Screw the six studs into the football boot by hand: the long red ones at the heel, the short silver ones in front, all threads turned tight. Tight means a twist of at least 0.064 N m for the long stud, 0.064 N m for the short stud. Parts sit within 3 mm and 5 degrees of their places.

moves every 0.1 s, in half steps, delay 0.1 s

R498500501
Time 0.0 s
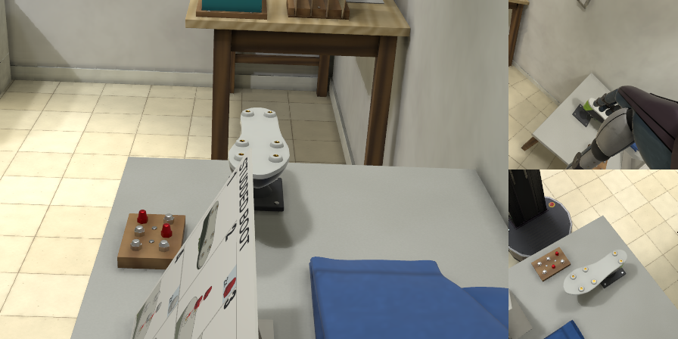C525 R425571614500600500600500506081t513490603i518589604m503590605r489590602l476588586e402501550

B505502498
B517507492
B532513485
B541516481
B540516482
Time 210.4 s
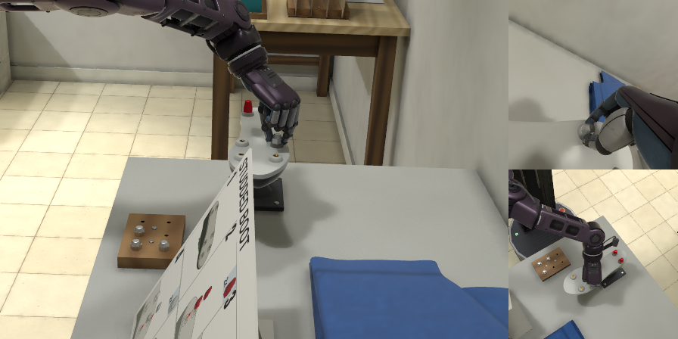C525 R513635561500600500586500449004t508527604i515549606m505538553r492536547l482535543e446567529

R496468501t500499500i500501500
R493448498t500498500i500503500
R474442486500494500500t499495500i500504500
R453456470500484500500t501491500i499511500m500499504r500499503l500499503
R432478452500474500500t502493500i498509499m500500505
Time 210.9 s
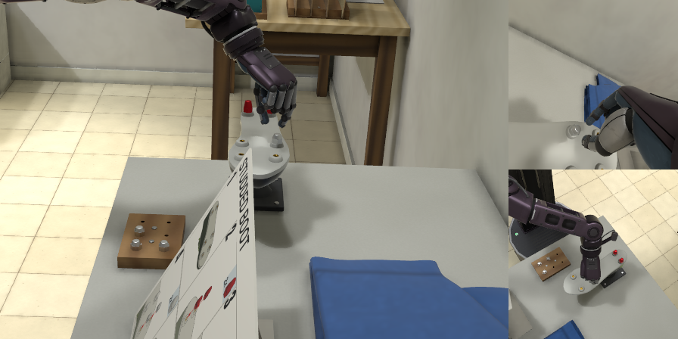C525 R510626560500600500588500452009t509524604i515553606m505538553r492536547l482535543e445562526

R416498443500470500500t503496500i498506499m500500505r500498504l501498503
R408512440501468502500t503498500m500500505r500499505l501499503
R406520440499468503500m500499504l501499503
R411532443499468503500m500499503l500500503
R415548448501468502500m500499502r500500502e434536407
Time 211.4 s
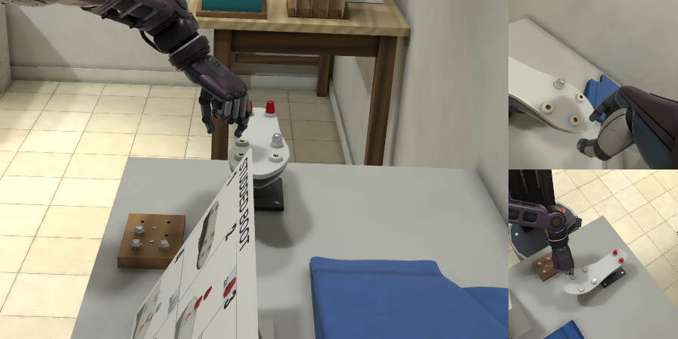C525 R490627545500600500597500475018t512518604i513560605m505537561r492533554l482533548e433557501

R428566454501468502500e442558421
R439580460500468500500e446570434
R452592468500468500500e454574451
R460598476500468500500
R470590483500470500500
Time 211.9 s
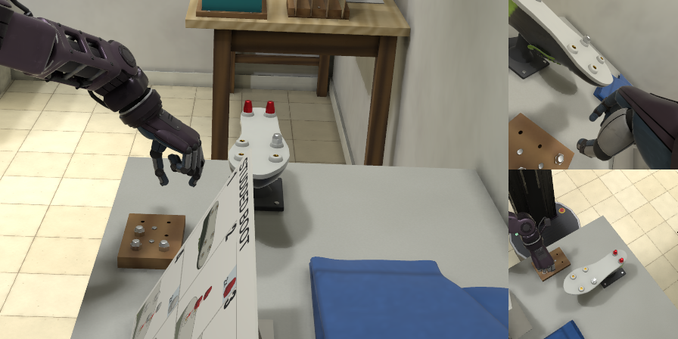C525 R475646535500600500600500503017t513518604i513561605m505536562r492533555l482533550e420570483

R476574487500474500500e472558482
R482556492500484500500e476550485
R487538492500494500500
R495518498
R498506501
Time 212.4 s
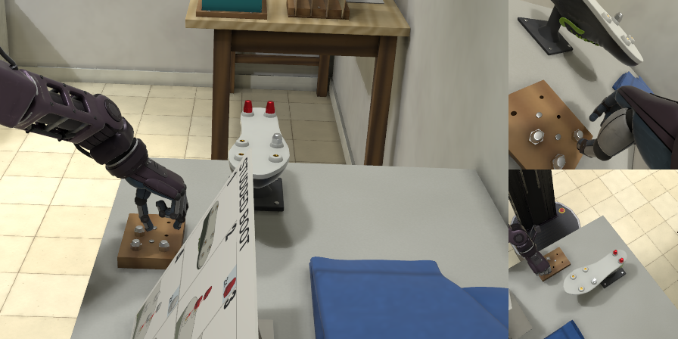C525 R470661532500600500598500518017t513518604i513561605m505536562r492533555l482533550e414583479

hold
hold
R500510500
R500520500
R502530499
R501532502
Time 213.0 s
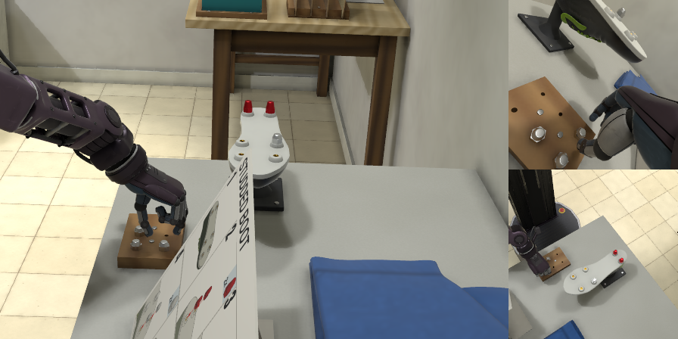C525 R470663531500600500598500518017t513518604i513561605m505536562r492533555l482533550e414584479

R501524502
R499514503
hold
R498502501
hold
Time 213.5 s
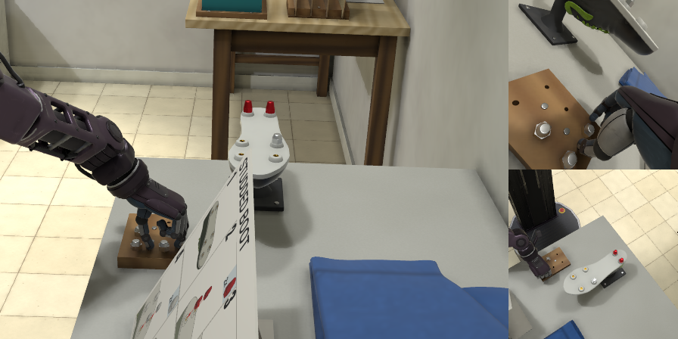C525 R470668531500600500598500518017t513518604i513560605m505536562r492533555l482533550e415587481

hold
Ri499499500
hold
R500502500
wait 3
Rt500504500i500496500
hold
hold
Rt500503500i500495500
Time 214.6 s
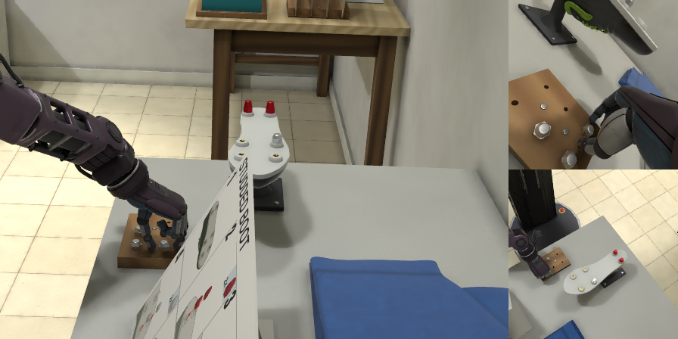C525 R471668531500600500598500518013t513521604i512558605m505536562r492533555l482533550e415587481

Rt500503500i500495500
Rt500503500i501495500
R498502501t500503501i501493500
Rt500503500
Rt500504500i501493499
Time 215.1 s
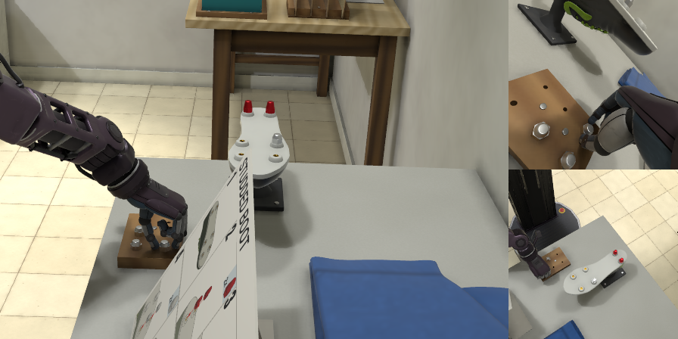C525 R471668531500600500598500518008t513525605i513554606m505536562r492533555l482533550e415587480

Rt500505500i501492500
Rt500501500i501495500
Rt500505499i501493498
Rt501510496i502489495m500500497r500500498l500500498
Rl501500498
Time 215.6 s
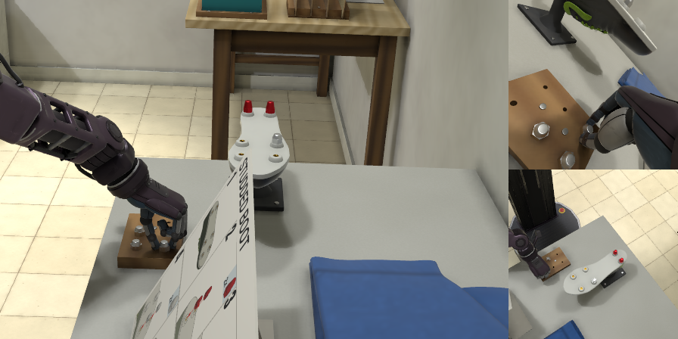C525 R471668531500600500598500518005t513526605i513551606m505536562r492533555l482533550e415587480

Rt501512496i502488496r500500497
Rt501511497m500500497l501501498
Rr500500498
hold
Rm500500497r500500498l500500498
R499502503
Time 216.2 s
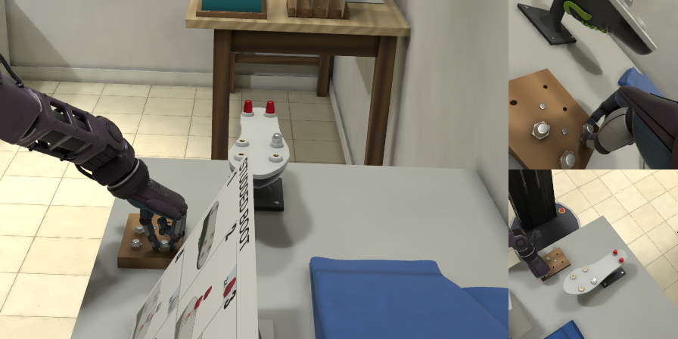C525 R471668531500600500598500518004t513527604i514550606m505537557r492533552l483534546e415587480

R499492503
R499480503m500500498r500500498l500500498
R499458503500502500500
R501438502500504500500
R505414507500506500500m500501499r500501499l500501499
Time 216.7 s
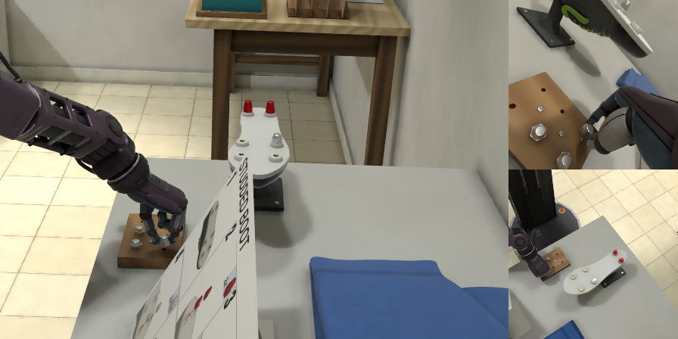C525 R471665531500600500598500517004t513527604i514550606m506537554r492533549l482534544e415585480

R511400513500506500500
R518394521500506500500
R525396529498508501500e517446513
R533402539498508501500t502511497r499501499e532446524
R540410547500508500500e540448534
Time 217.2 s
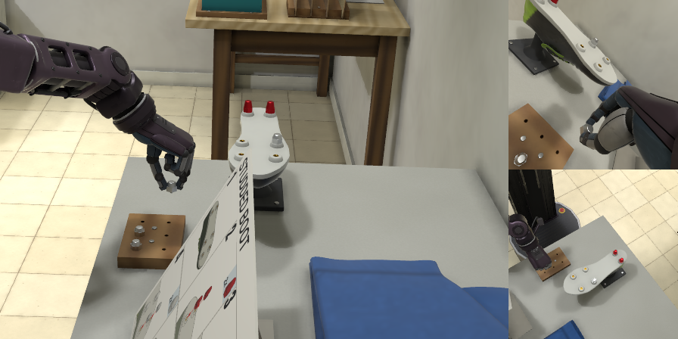C525 R474641534500600500599500512004t513527604i514550606m506538553r492534548l482535543e415574479

R550426556500506500500
R560444565500506500500
R568466575500508500500
R571486578500508500500
R563500573500508500500
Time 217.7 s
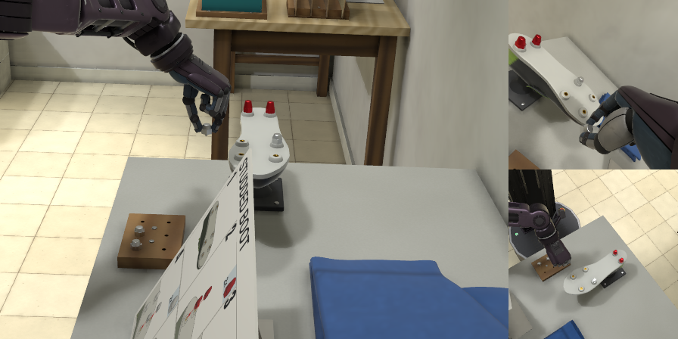C525 R487625548500600500600500505004t513527604i514550606m506538553r491535547l482535543e428564492

R552506560499506498500
R534514541499504498500
R519518523
R505514509
hold
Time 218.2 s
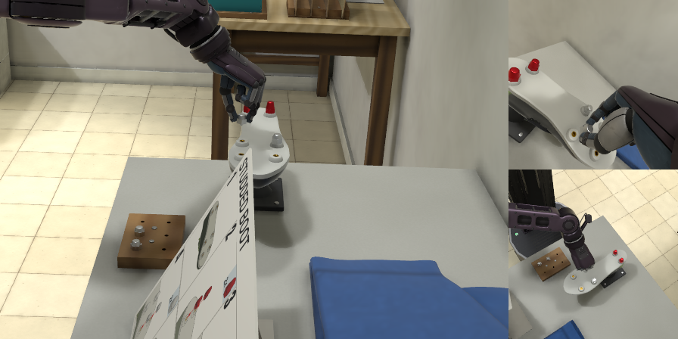C525 R499627561499600500600501501004t513527604i514550606m506538553r491535547l482535543e438566506

hold
hold
R499500503
hold
R499506503
R498518501501502497500
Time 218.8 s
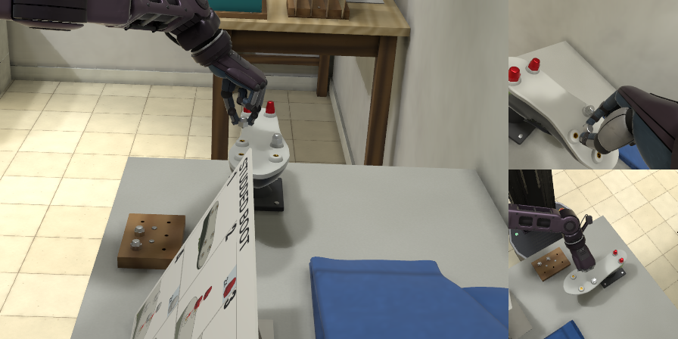C525 R500628561500600500600500501004t513527604i514550606m506538553r491535547l482535543e439566507

R500526500
R500524500
R499516503
R497510503
R497504503
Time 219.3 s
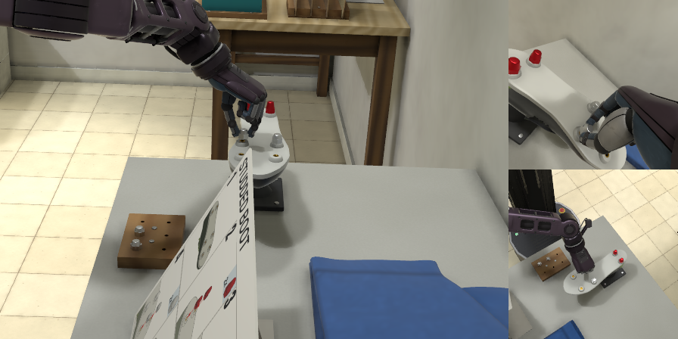C525 R500633561501600500600499500005t513526605i514549606m506538553r491535547l482535543e439569507

hold
R499500503
hold
Rt503512497i501490497r500501499
Rt502509498i500492498
R499502503t501503499i500497499r500501500
R497504503t500499500i501501500r500499500
Rt500497500i501503500
Rt500495500i500505500
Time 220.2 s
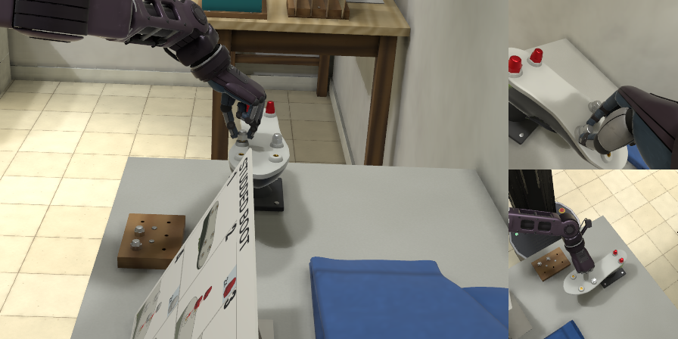C525 R500634561501600500600499500006t513525605i513550606m506538553r491536547l482535543e439570507

R499500503t500493500i499508499m500499504r500500503l500500502
Rt500497499i499506499m500499506r500499503l500499503
Rt499499500m500499507r500499506l500498505
Rm500500505l500499503
Rm500500504l500500503
